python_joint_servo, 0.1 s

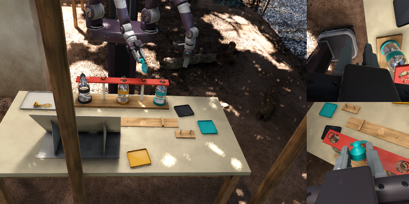R joints -46 5 52 102 17 -32 -6, 413 125 313, 66 45 -61, 55 -83 -2, 31. L joints 43 4 61 79 0 36 26, 324 434 249, 1 0 -100, 94 -35 1, 24. Torso joints 790. Base. Camera 1768 27 1071, -77 12 -62, 7 99 10
right.servo_j([-0.803, 0.092, 0.900, 1.782, 0.303, -0.564, -0.107])
right.gripper.move(0.031)
left.servo_j([0.751, 0.064, 1.058, 1.377, 0.006, 0.636, 0.462])
left.gripper.move(0.024)
torso.move(0.790)
base.move(0.000, 0.000, 0.000)

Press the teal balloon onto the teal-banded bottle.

right.servo_j([-0.890, 0.277, 0.927, 1.597, 0.395, -0.761, -0.131])
right.gripper.move(0.000)
left.servo_j([0.751, 0.065, 1.058, 1.377, 0.007, 0.638, 0.461])
